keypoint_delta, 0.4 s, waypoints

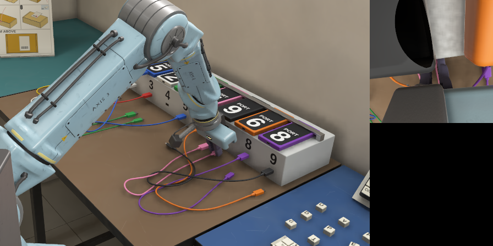R 112 664 1114, 26 94 22, 64 0 -77, 11. Base. Camera 679, 3 47 88, 100 -6 0

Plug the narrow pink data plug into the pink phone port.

R449437548508499491494499507
